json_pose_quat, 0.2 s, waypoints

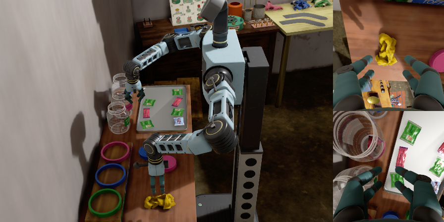R 487 -215 149, 5 -21 -98, -97 -25 1, 27, tips 19 -21 131, 19 22 131, -19 22 131, -19 -22 131. L 334 383 115, 0 0 -100, 6 -100 0, 66, tips 19 41 131, 19 -41 131, -19 -41 131, -19 41 131. Base. Camera 204 1459 1272, 6 -81 -59, -100 -3 -6
{"right": {"position": [0.487, -0.215, 0.149], "rotation": [0.069, 0.785, -0.609, 0.084], "gripper": 0.027, "thumb": [0.019, -0.021, 0.131], "index": [0.019, 0.022, 0.131], "middle": [-0.019, 0.022, 0.131], "ring": [-0.019, -0.022, 0.131]}, "left": {"position": [0.334, 0.383, 0.115], "rotation": [0.002, -1.000, -0.031, 0.000], "gripper": 0.066, "thumb": [0.019, 0.041, 0.131], "index": [0.019, -0.041, 0.131], "middle": [-0.019, -0.041, 0.131], "ring": [-0.019, 0.041, 0.131]}, "base": [0.000, 0.000, 0.000]}

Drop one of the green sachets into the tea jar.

{"right": {"position": [0.449, -0.181, 0.113], "rotation": [0.027, 0.805, -0.591, 0.034], "middle": [-0.019, 0.021, 0.131]}, "left": {"position": [0.334, 0.383, 0.116], "gripper": 0.067, "middle": [-0.019, -0.042, 0.131]}}
